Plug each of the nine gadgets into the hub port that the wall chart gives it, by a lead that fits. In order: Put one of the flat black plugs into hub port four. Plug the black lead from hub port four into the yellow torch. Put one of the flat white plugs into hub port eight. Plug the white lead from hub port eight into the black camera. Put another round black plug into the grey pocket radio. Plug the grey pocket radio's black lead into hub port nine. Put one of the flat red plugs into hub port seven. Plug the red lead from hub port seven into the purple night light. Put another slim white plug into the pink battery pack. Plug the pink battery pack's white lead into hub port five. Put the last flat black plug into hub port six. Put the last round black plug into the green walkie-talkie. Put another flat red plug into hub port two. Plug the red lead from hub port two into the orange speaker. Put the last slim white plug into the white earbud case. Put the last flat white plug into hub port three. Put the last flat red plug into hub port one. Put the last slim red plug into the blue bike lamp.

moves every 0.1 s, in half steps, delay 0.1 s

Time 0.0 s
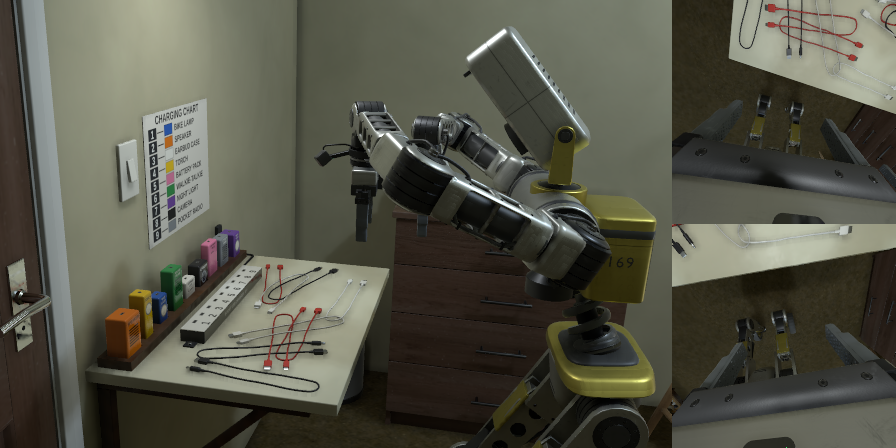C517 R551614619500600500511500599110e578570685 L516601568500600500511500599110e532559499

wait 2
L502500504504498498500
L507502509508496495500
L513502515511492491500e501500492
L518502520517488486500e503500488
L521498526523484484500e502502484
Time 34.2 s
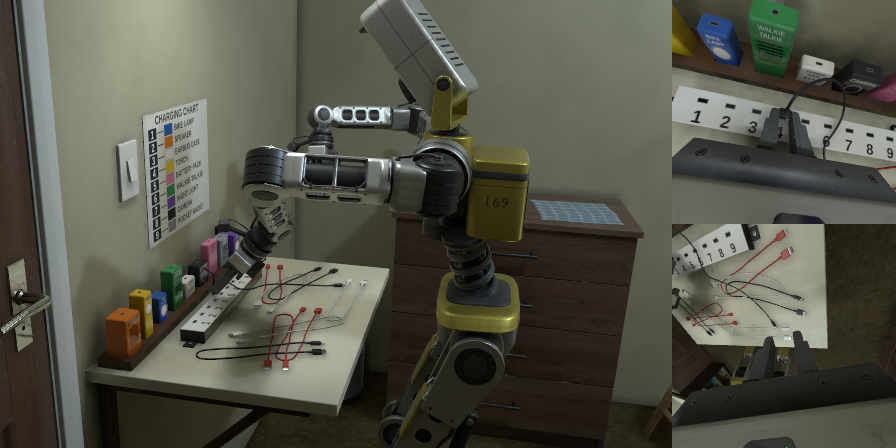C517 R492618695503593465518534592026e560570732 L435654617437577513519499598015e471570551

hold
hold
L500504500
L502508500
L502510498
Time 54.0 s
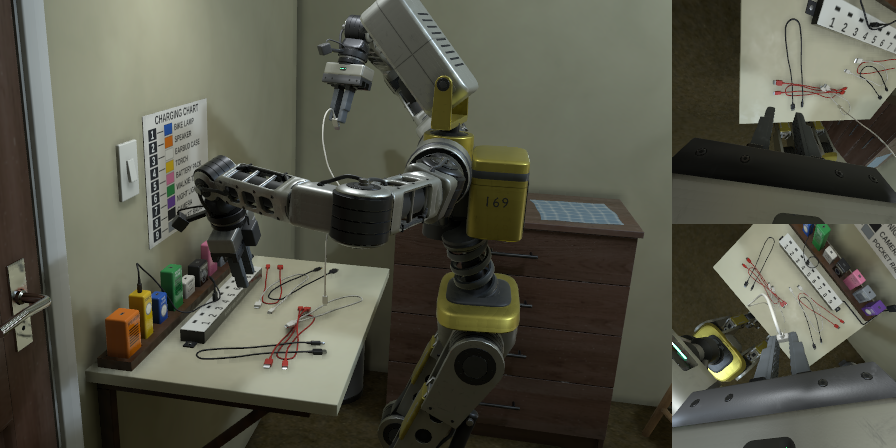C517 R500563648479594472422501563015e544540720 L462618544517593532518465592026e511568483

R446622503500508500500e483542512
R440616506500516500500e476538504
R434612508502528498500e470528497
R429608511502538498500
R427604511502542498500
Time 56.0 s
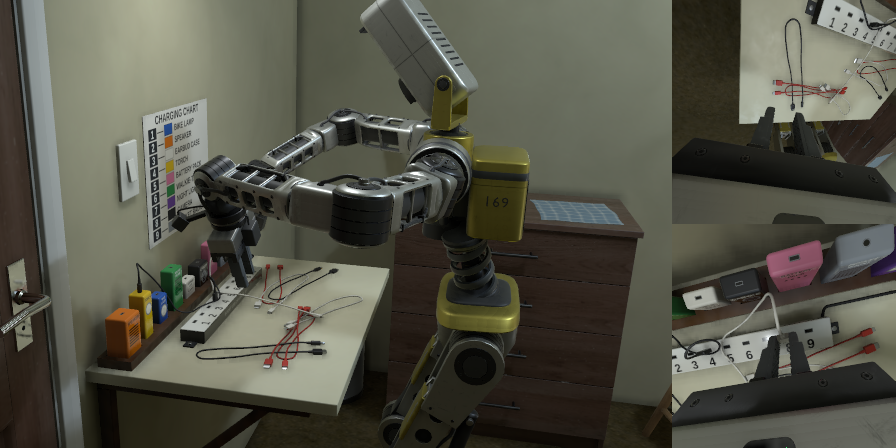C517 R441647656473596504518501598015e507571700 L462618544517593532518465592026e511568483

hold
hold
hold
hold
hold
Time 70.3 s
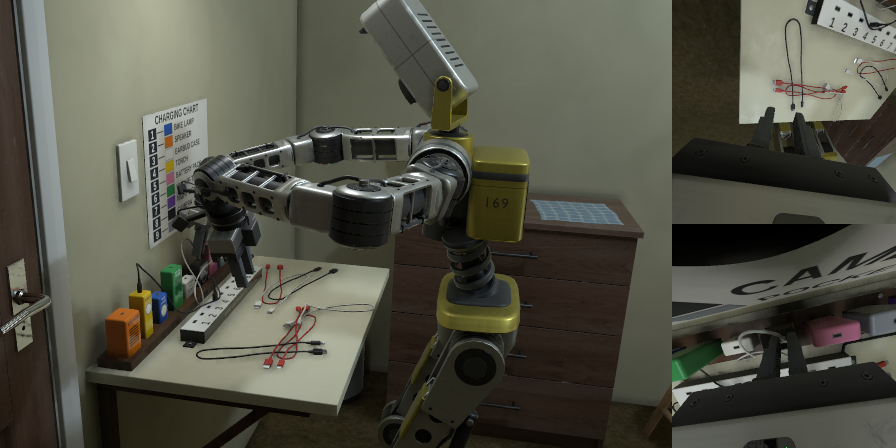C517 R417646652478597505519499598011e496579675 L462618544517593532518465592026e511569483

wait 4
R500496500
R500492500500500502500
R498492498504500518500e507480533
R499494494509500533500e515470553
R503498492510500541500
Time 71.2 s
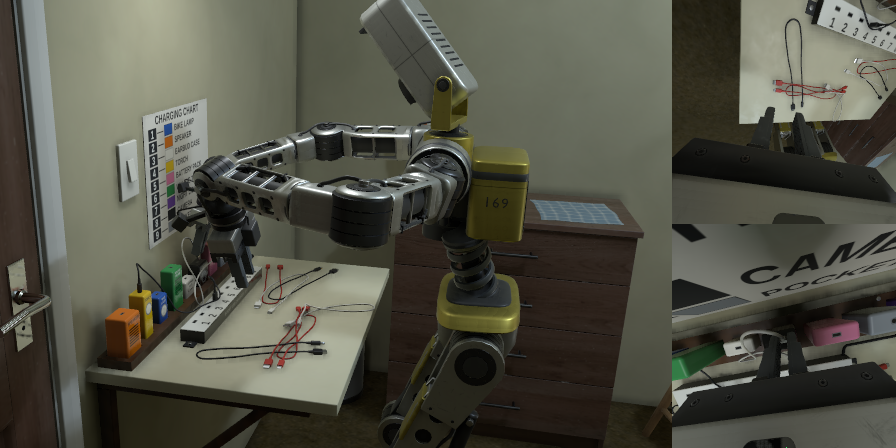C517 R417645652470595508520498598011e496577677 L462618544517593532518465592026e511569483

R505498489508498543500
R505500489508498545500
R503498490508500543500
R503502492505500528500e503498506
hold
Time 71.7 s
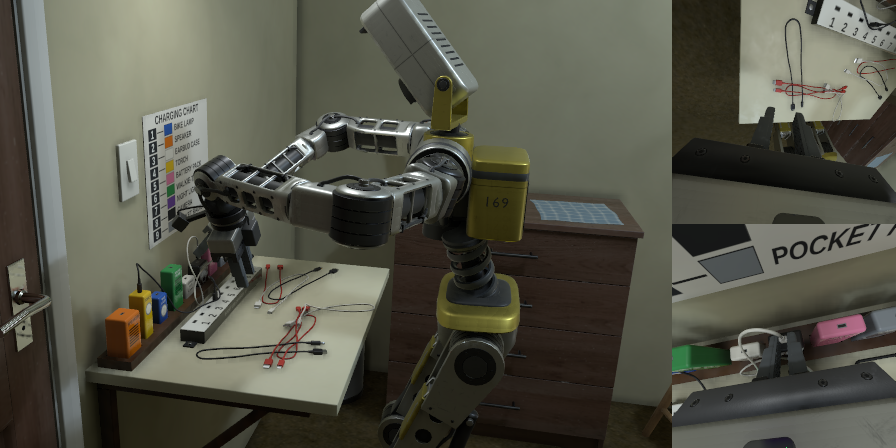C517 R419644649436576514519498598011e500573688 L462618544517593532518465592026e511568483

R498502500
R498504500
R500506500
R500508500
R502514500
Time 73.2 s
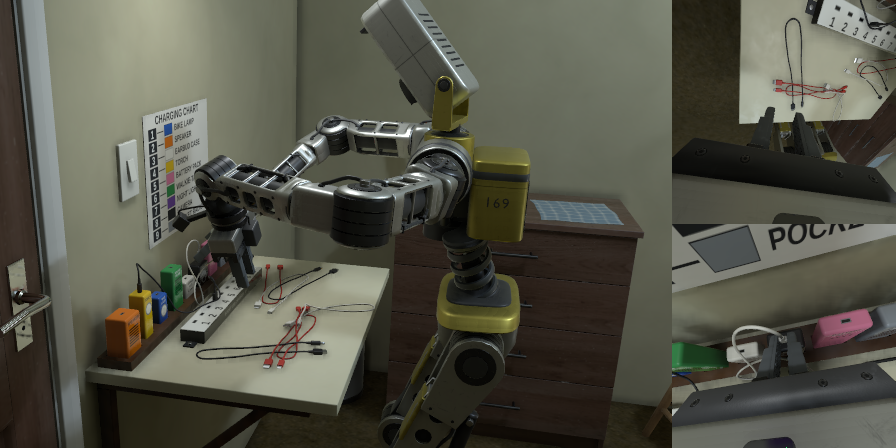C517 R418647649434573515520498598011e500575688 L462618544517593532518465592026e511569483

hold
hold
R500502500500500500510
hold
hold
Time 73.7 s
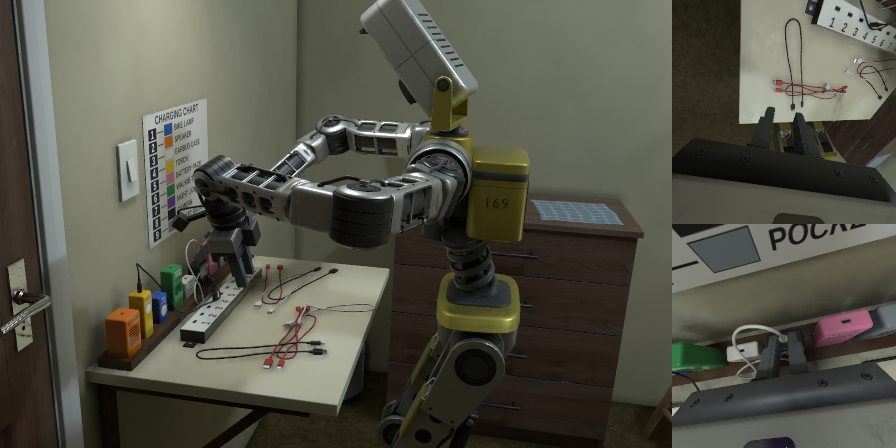C517 R419647649435574514520498598021e500575688 L462618544517593532518465592026e511569483

hold
R502496500
R508490497
R518480496
R533468493e507470515
R547458491e512458521
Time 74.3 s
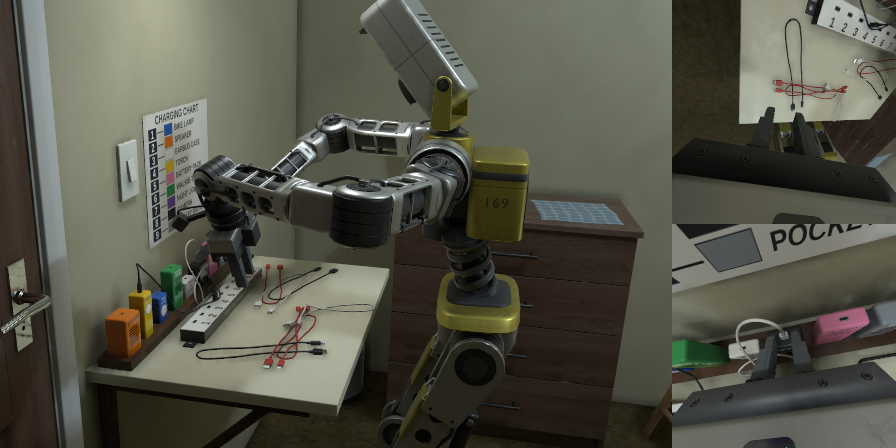C517 R420645649435574514520498598021e500573689 L462618544517593532518465592026e511569483

R561450490500500498500
R570456493503496492500
R571472505506488479500
R568492522511482467500
R566506536516476454500
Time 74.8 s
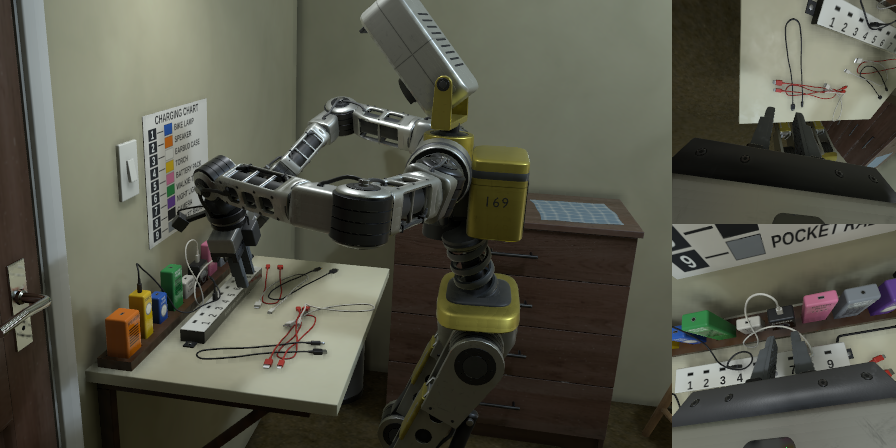C517 R436635648439578514515495599021e505563696 L462618544517593532518465592026e511568483

R564516544519472446503
R563520546519470444500
R563522546519470444500e504488502
R564522544521472444500e497494494
R562520542521472446500
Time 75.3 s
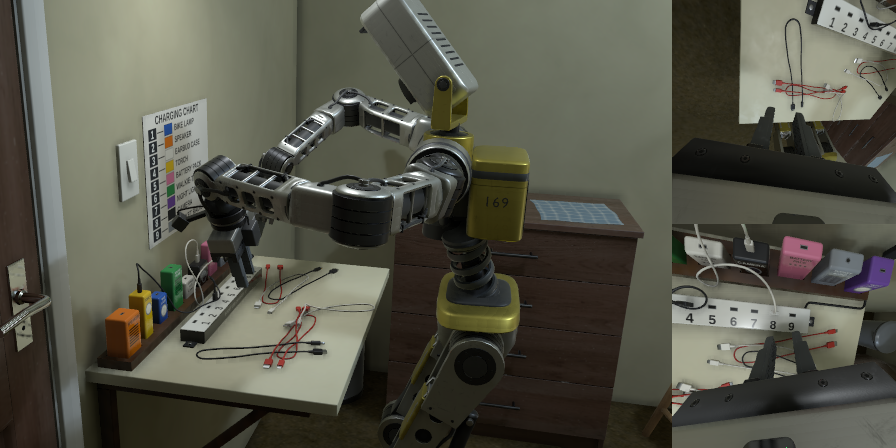C517 R454638659476596517484479596024e509558701 L462618544517593532518465592026e511568483

R562524542519472446500
R560526544519472444500
R560528544519470444500
R558528543519470446500
R560528542519472448500
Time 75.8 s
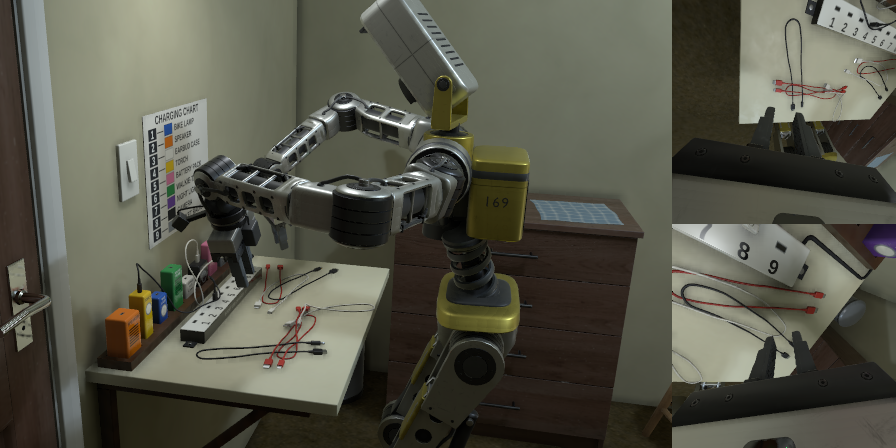C517 R470645670518592534448480583024e506562698 L462618544517593532518465592026e511568483

R558530543519472448500e479528470
R554532541517474450500
R548536536514478460500
R535546527510486475500
R522546520507492487500
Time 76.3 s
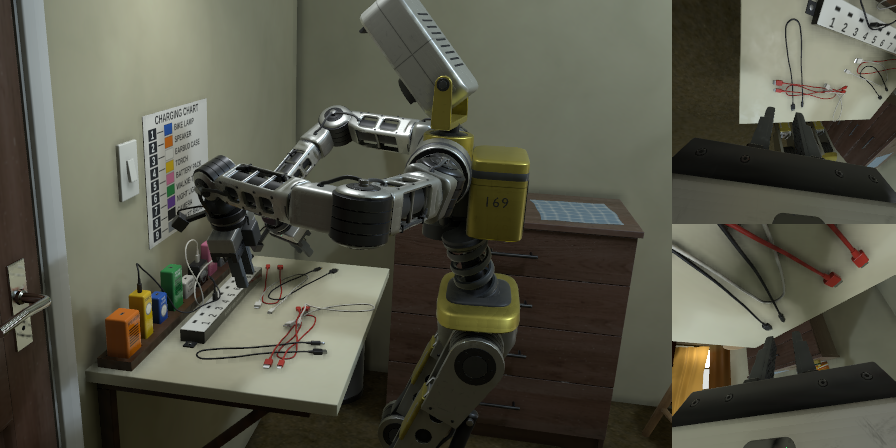C517 R485653681545571554425497566024e502570691 L462618543517593532518465592026e511568483

R511536511
R505522506
R502510502
hold
hold
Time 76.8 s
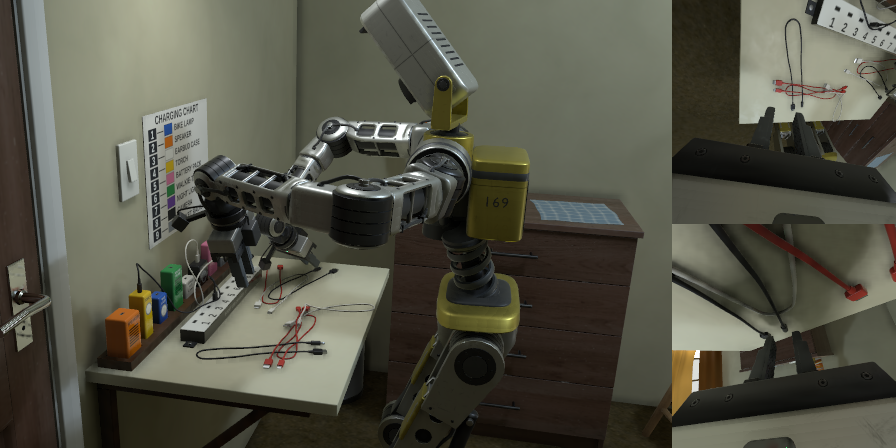C517 R488661684547567558422500563024e501577690 L462618544517593532518465592026e511568483

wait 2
R502502504
R505506510500500500495
R509512515
R512516519
R512518517e512518519
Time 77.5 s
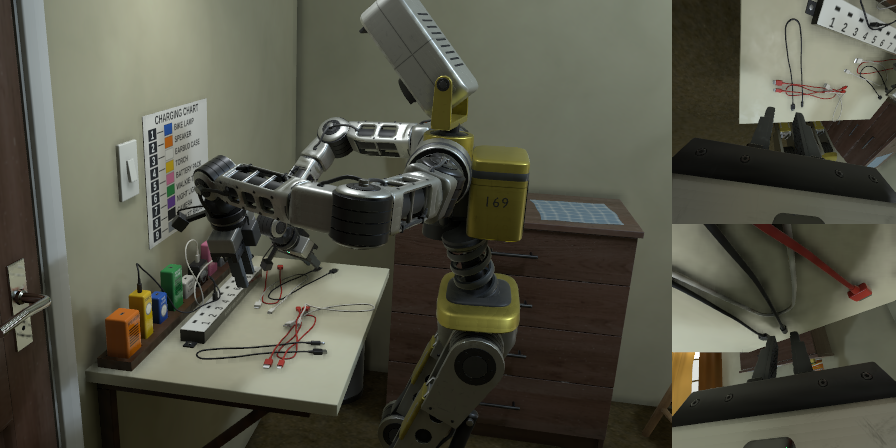C517 R489662686547567558422500563019e502577692 L462618544517593532518465592026e511568483

R509518513e509522515
R505514510e509522513
R500508504
R500504502
R500502500
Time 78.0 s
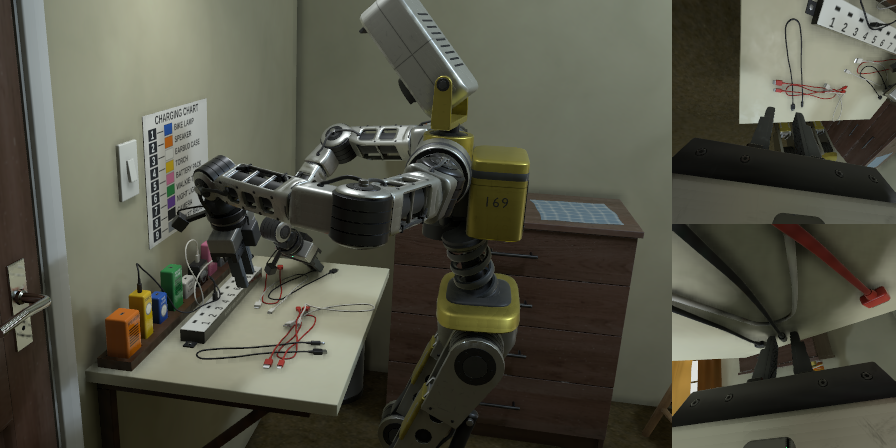C517 R491666689547567558422500563019e504582695 L462618544517593532518465592026e511568483

hold
R500500500500500500481
hold
hold
hold
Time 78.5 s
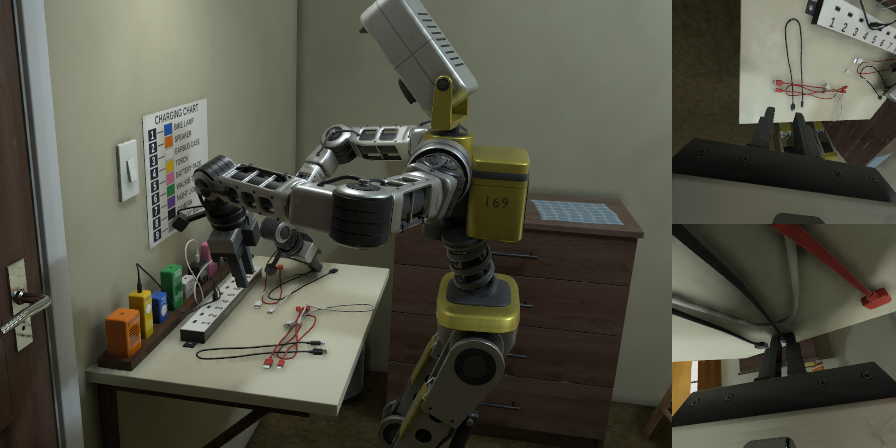C517 R491666689547567558422500563008e504582695 L462618544517593532518465592026e511568483

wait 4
R500490500
R500476498498500500500
R500448496494502505500
R499420492491504511500
R499392486486506517500
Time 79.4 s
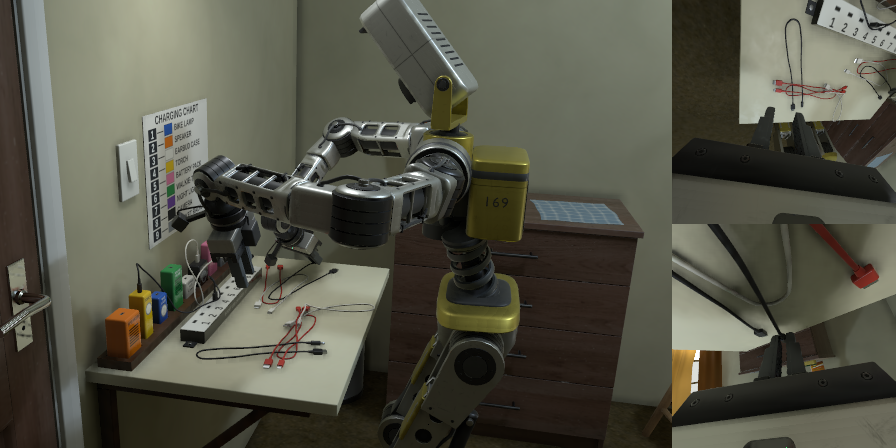C517 R491658688545570556423499563008e505578698 L462618544517593532518465592026e511568483

R498376482480510522500
R498366480476512526500e561414554
R498364478476510526500e565422546
R496364478476510526500e568432540
R496364478476512526500e568444534
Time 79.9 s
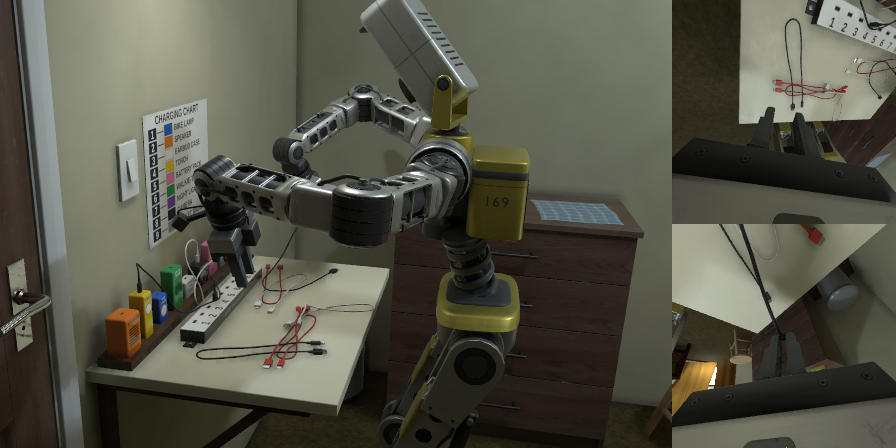C517 R490625683531587538429495570008e519557712 L462618544517593532518465592026e511568483

R496364478476512526500e563452526
R498364478476510526500e558458521
R498366478477510528500e554464515
R498366478477510528500e549466509
R504370474476510526500e543468504
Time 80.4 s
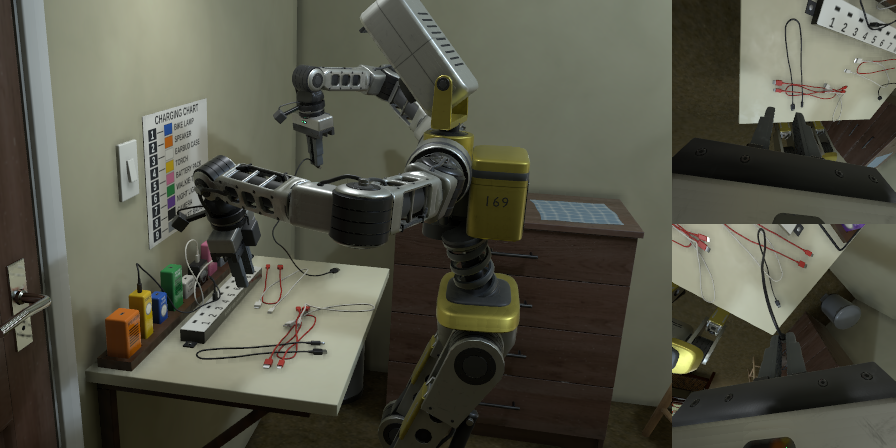C517 R490588678508599515437493578008e536544718 L462618544517593532518465592026e511568483

R515376466476510526500e542470502
R538392452477510528500e547474504
R560406438475510529500e551478507
R574416431475510529500e553480505
R574428433476510526500
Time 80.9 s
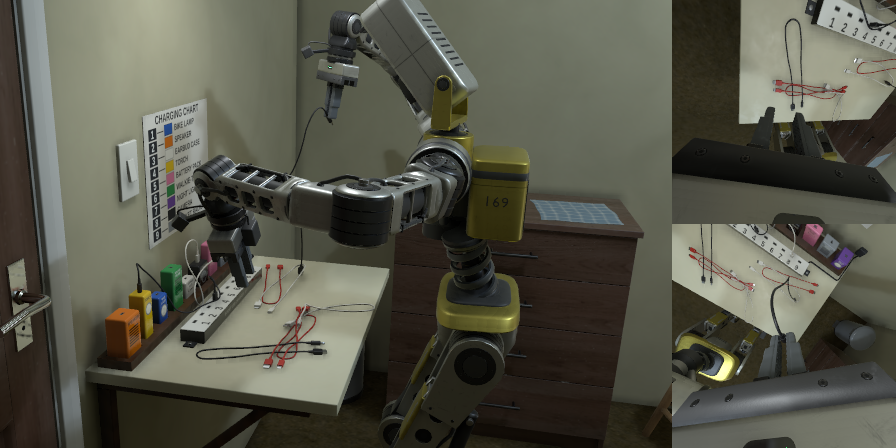C517 R499559665483598493446496584009e548536720 L462618544517593532518465592026e511568483

R550462451482508520500
R516502478485506513500
R475552512491504507500
R445588539
R432606551e503560530
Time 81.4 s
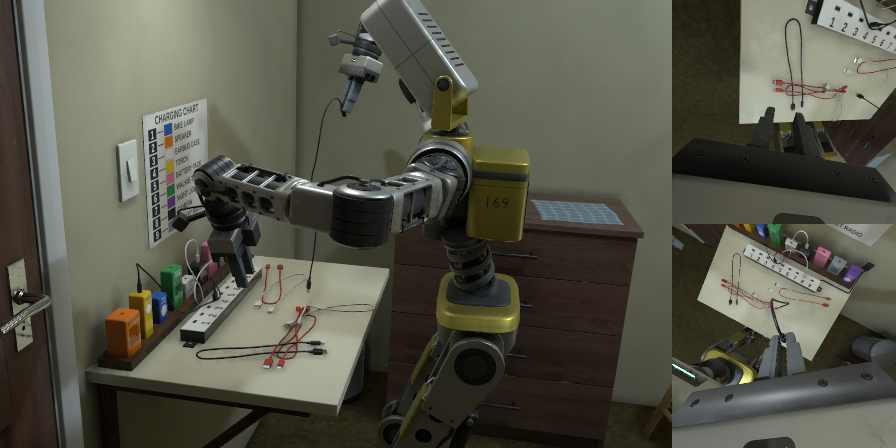C517 R504558659468593482452500588009e556538723 L462618544517593532518465592026e511568483

R429606551500502500500e502552522
R420600544500510500500
R411594539502516500500
R405586533502522498500
R402582529502526498500
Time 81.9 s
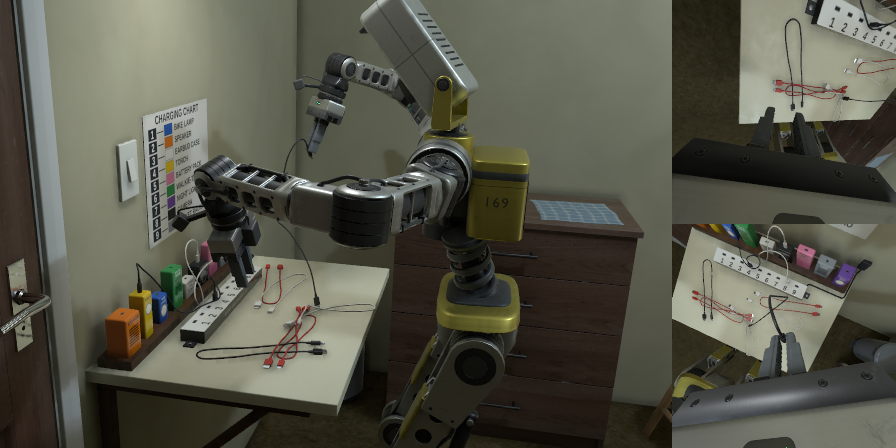C517 R483585671468594485459501591009e553551727 L462618544517593532518465592026e511568483

R400580528502528498500e440504484
R400580528502526498500e436504478
R400580528502526498500e431508472
R400580528502528498500e429514469
R398578528502528500500e424520463
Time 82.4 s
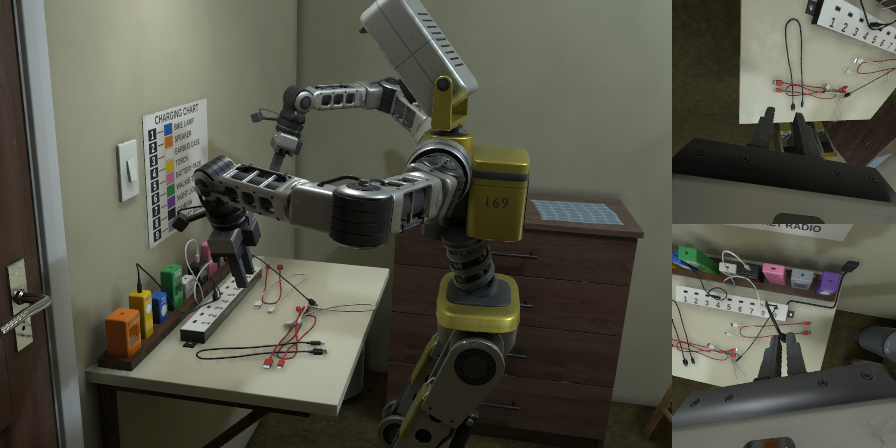C517 R457606678469595493482501598009e537553722 L462618544517593532518466592026e511568483

R398578528502526500500e424526457
R404576527502526498500e425530451
R410568523502528498500
R421556518502528500500
R435544514502524500500
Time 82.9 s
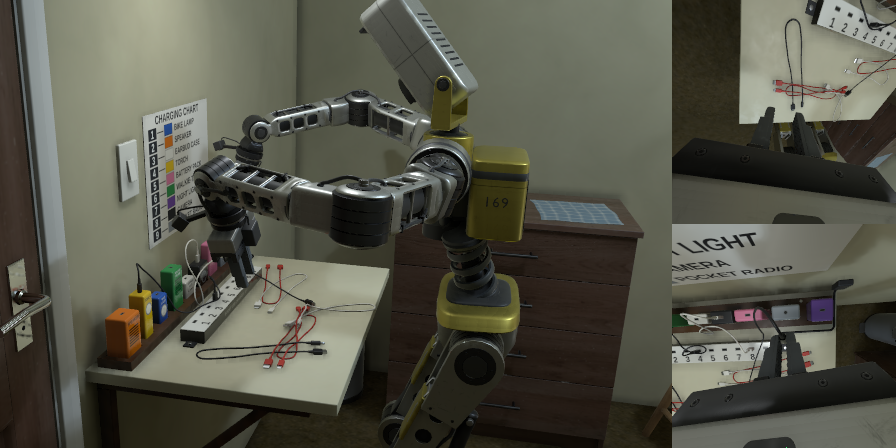C517 R433626685471596501507501600009e517560711 L462618544517593532518466592026e511568483

R453528511502518500500
R468518505500512500500
R484508502500508500500
hold
hold
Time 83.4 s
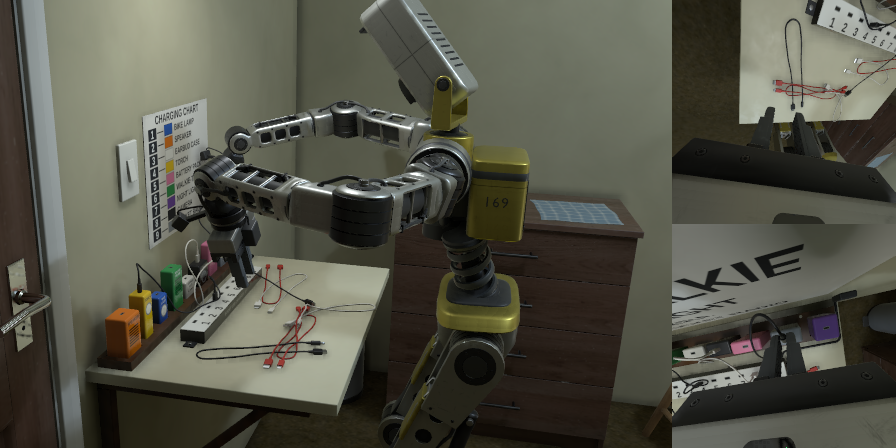C517 R424632687472596505519500598009e508566701 L462618544517593532518465592026e511568483

hold
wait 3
R500502500503500506500
R500508500503500514500
R504514502505500528500e529488535
R506520499506498538500
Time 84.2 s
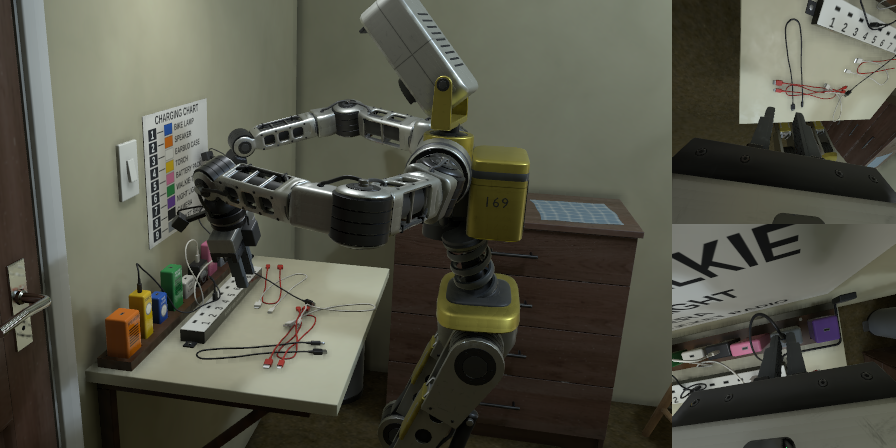C517 R424633687465593507520499598009e509566703 L462618544517593532518465592026e511568483

R508522497508498541500
R508522495508498541500
R506516495505500532500
R504512498502500520500
R500506500501500510500
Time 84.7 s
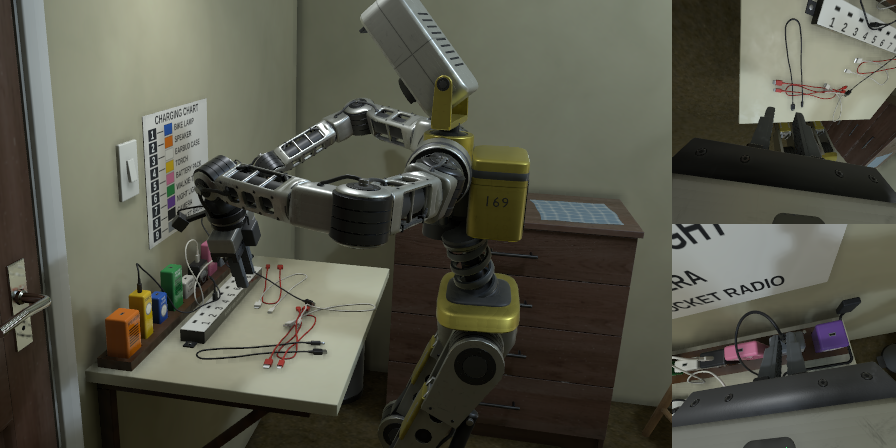C517 R425638686437576512519500598009e517566712 L462618544517593532518465592026e511568483

hold
hold
hold
hold
hold
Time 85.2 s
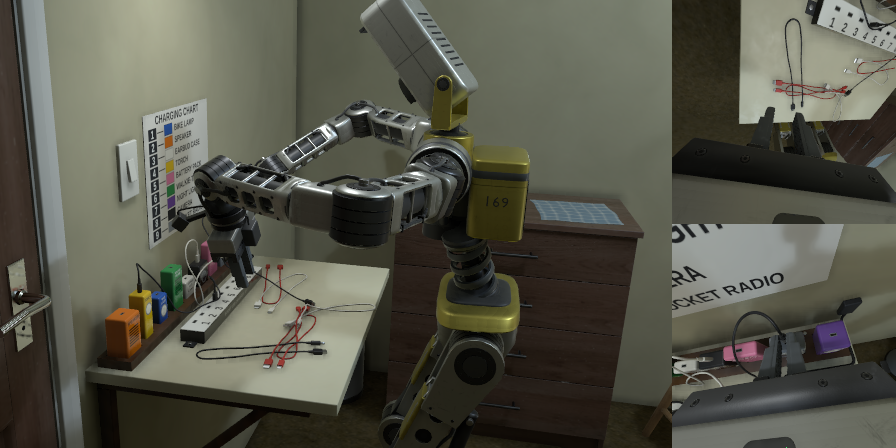C517 R425638686435575512519500598009e518567713 L462618544517593532518465592026e511568483

hold
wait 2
R502502500
R502506500502498500500
R502510500
R500512500
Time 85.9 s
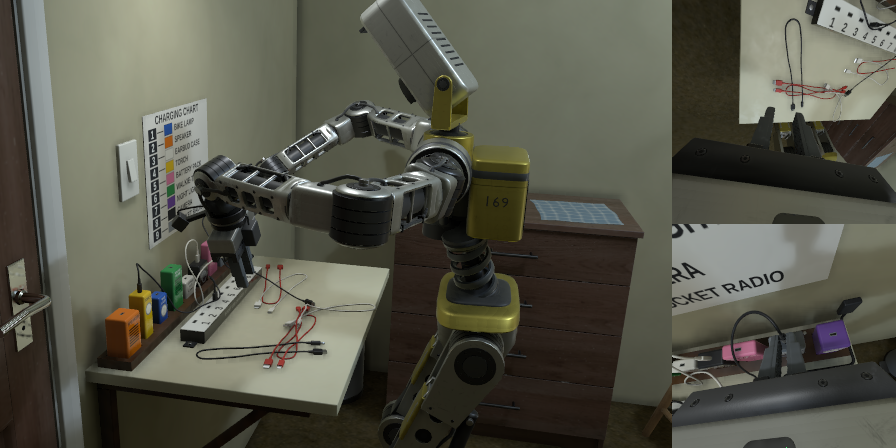C517 R426639686435575512518499598009e518568713 L462618544517593532518465592026e511568483

R500518500
R502522500
R504528500
R504530500
R506532499
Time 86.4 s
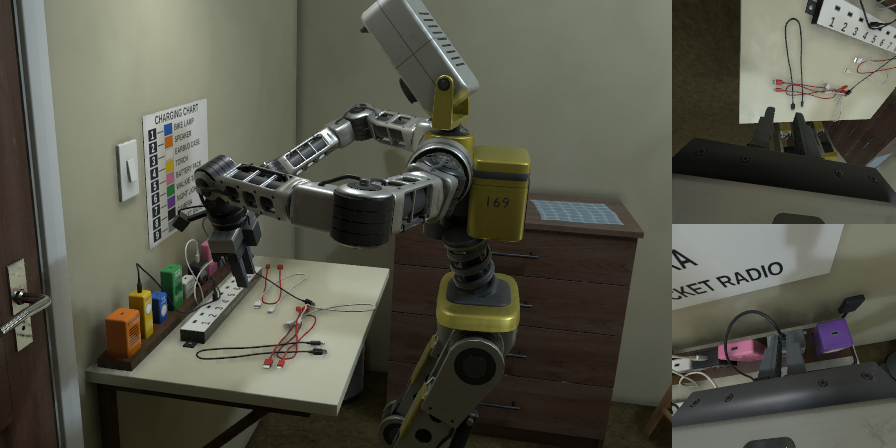C517 R426641686433573513518499598009e518570713 L463618543516593532518465592026e511568483

R504530500
R506526499
R506524499
R502514500e495492494
R500504500
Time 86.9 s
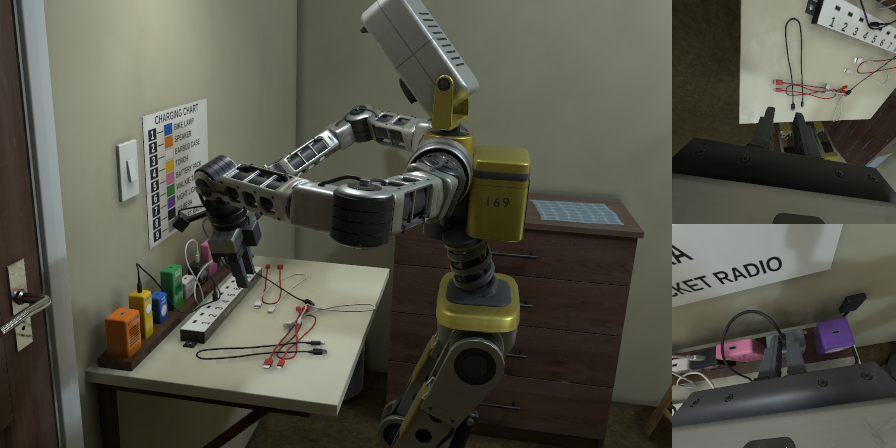C517 R426642686433573513518499598009e518571713 L463618543516593532518465592026e511568483

R500502500
R500500500
hold
hold
hold
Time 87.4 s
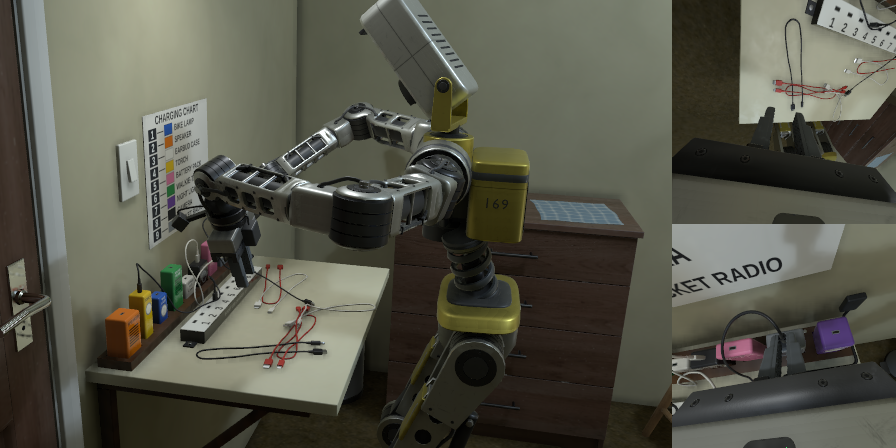C517 R426642686434575512518499598009e517569712 L462618544517593532518465592026e511569483

hold
hold
hold
hold
hold
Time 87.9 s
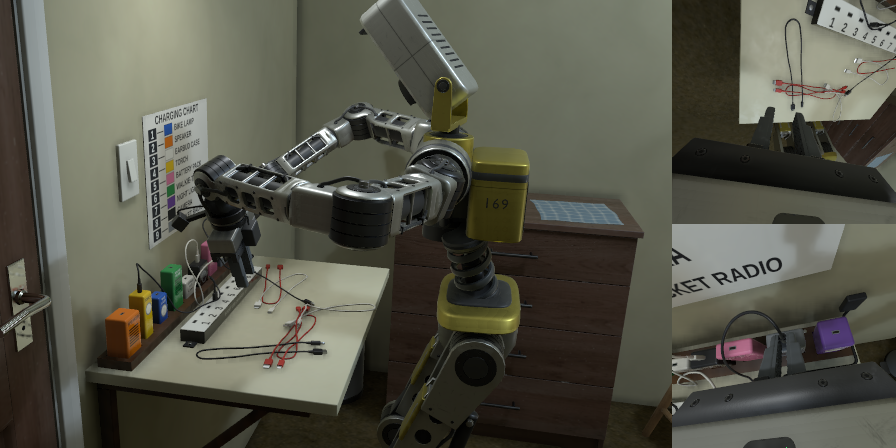C517 R426642686434575512518499598009e517569712 L462618544517593532518465592026e511569483

hold
hold
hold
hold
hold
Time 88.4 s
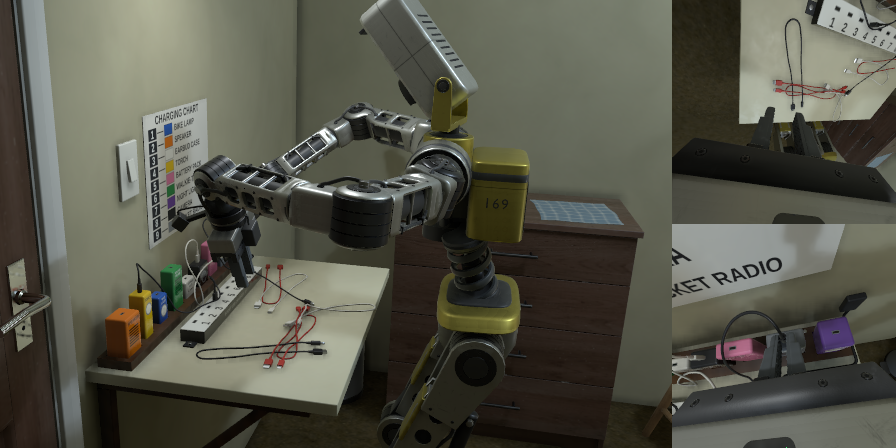C517 R426642686434575512518499598009e517569712 L462618544517593532518465592026e511569483

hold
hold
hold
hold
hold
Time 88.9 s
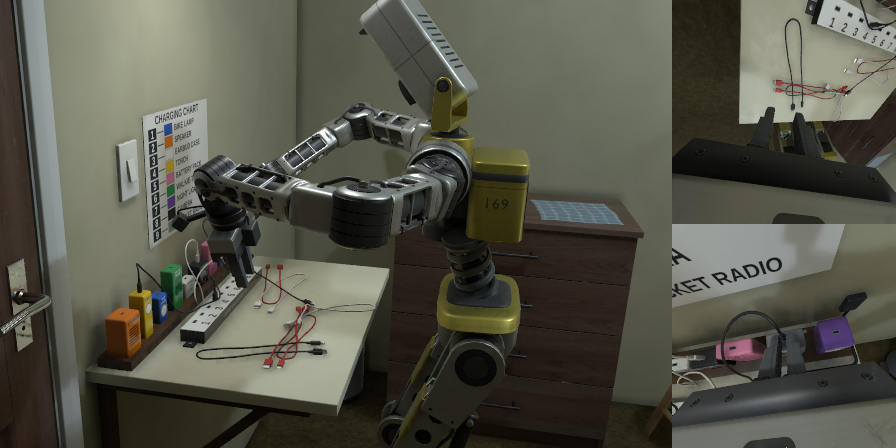C517 R426642686434575512518499598009e517569712 L462618544517593532518465592026e511569483

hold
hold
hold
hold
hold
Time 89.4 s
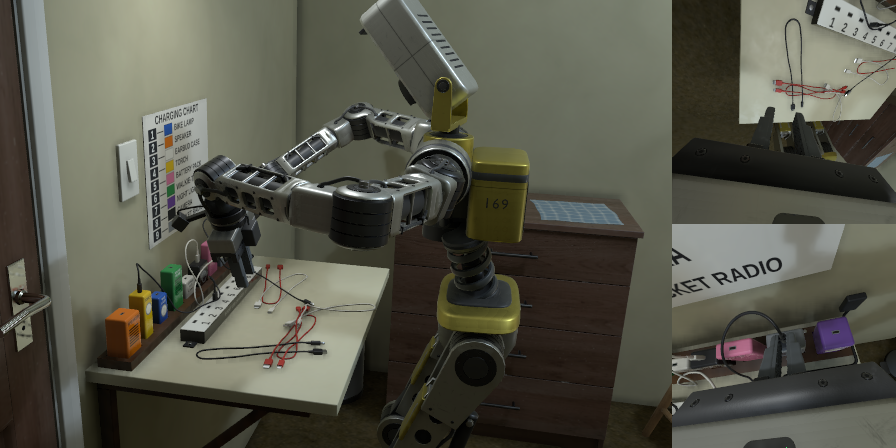C517 R426642686434575512518499598009e517569712 L462618544517593532518465592026e511569483

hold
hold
R500500500500500500510
hold
hold
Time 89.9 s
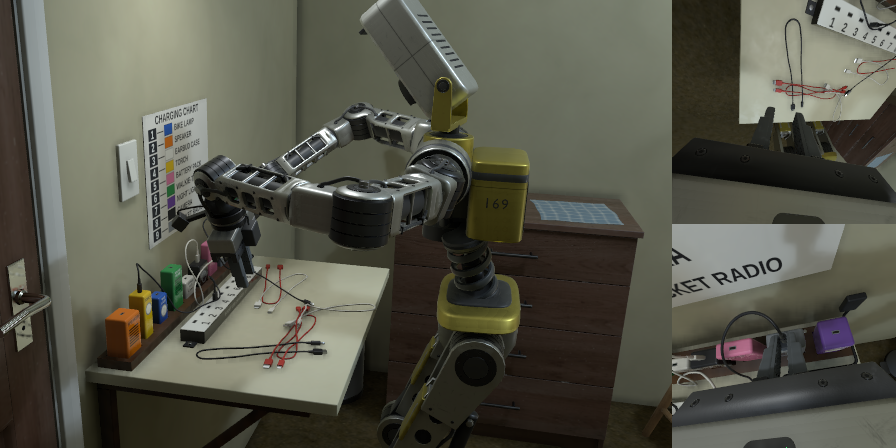C517 R426642686434574512518499598019e517569712 L462618544517593532518465592026e511569483

hold
R502500500
R506494499
R514484497
R527470493
R541460492
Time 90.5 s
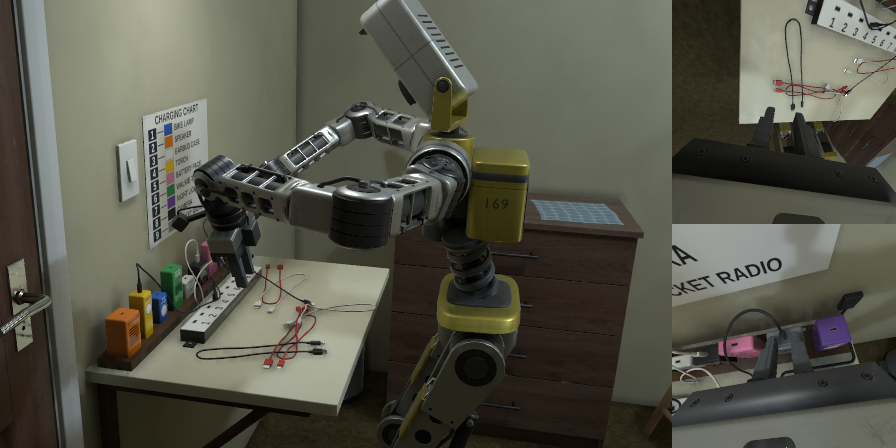C517 R428640686435575512518499598019e519568713 L462618544517593532518465592026e511569483

R555454489
R567456482498502498503e538472524
R571470467495506492500e525472514
R570490453493510485505
R566512437488516477500
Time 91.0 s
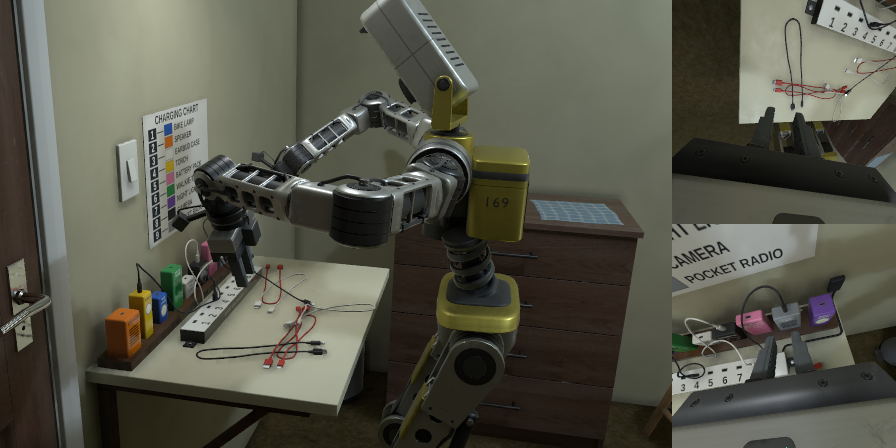C517 R444630680437577512521501598024e527562719 L462618544517593532518465592026e511568483

R565526425483520473503
R565534421481522472500
R565534421481522472500e461502470
R565534420481520472500e458504464
R565534420483520471500
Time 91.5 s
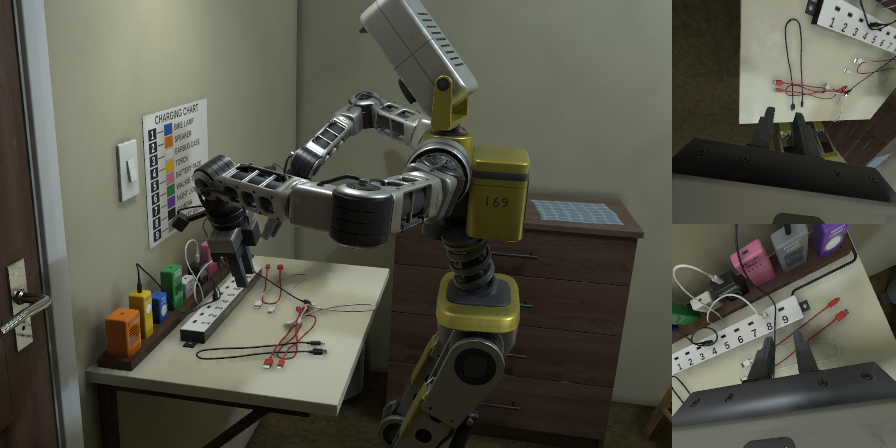C517 R462637660460591509539508592027e521562714 L462618544517593532518465592026e511568483

R565534421481520470500
R563534424481520472500
R557536428483518473500
R548540435486516477500e471524469
R526546453491512485500
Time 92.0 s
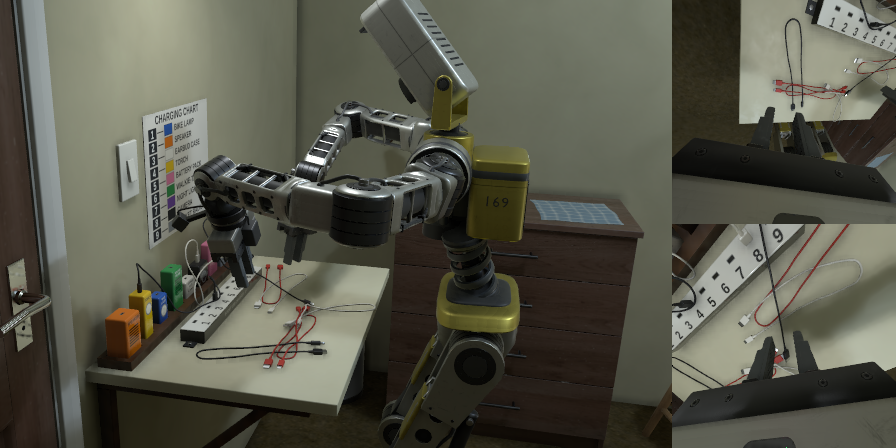C517 R478646640485599499557510581027e511567705 L462618544517593532518465592026e511568483

R507548471495506490500
R499540486
R496526496
R496512500
R500504500498500500500
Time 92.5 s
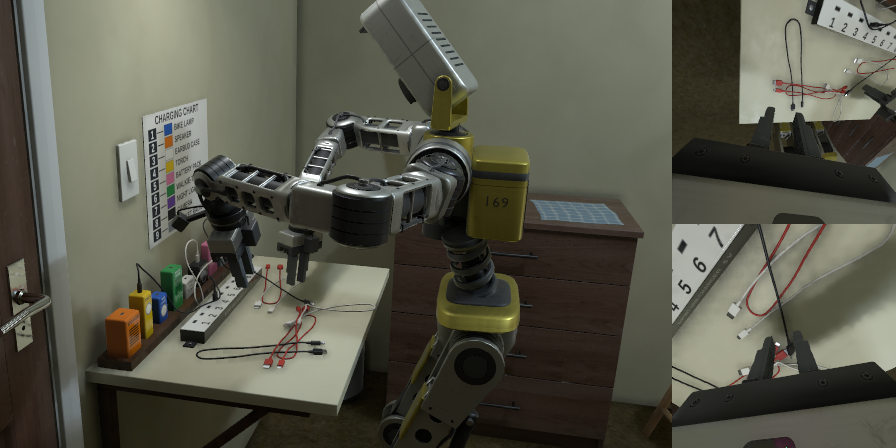C517 R480656635491600496561508579027e507574700 L462618544517593532518465592026e511568483

R500500500
hold
hold
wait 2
R500506500495500494500
R500512500491500489497
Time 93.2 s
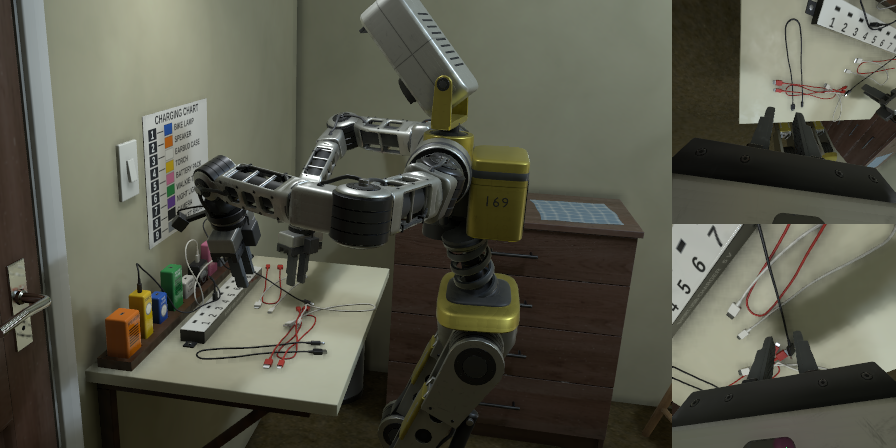C517 R480656635491599495561509578027e507574700 L462618544517593532518465592026e511568483

R502522500489498485500
R502530496486498483500
R502532496491500489500
R502530496495500494500
R502524496
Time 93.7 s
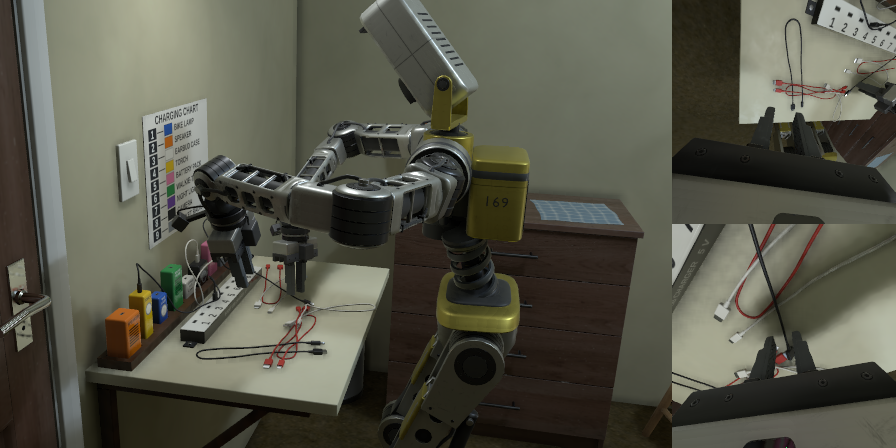C517 R480663634503599486562509578024e508580701 L462618544517593532518465592026e511568483

R500516498
hold
R500502500
R500500500
R500500500500500500476
hold
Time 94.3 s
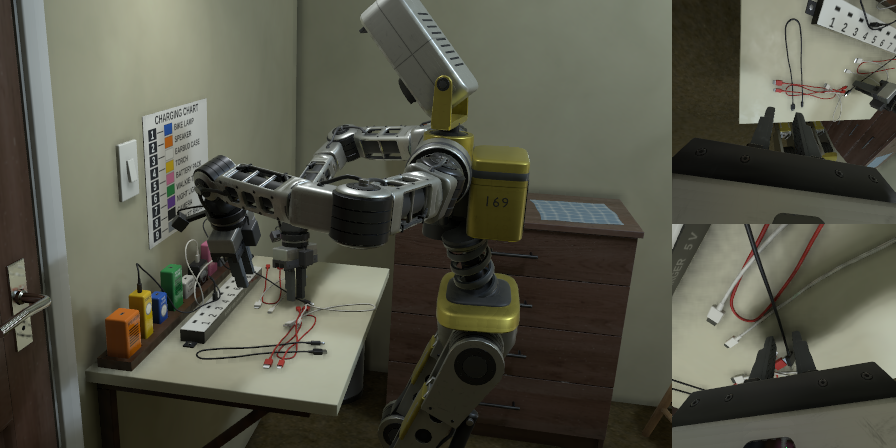C517 R480666634503599486562509578024e508582701 L462618544517593532518465592026e511568483

hold
hold
hold
hold
hold
